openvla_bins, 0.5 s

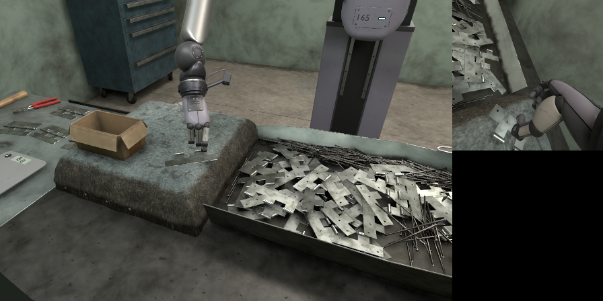R -53 -11 693, 1 84 55, 14 54 -83, 24, tips 13 14 90, 13 65 91, 5 36 62, -8 34 55. Camera 518, 0 -84 -55

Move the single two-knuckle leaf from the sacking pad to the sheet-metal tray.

116 125 130 128 120 123 75 128 128 128 128 128 128 128 128 128 128 128 128
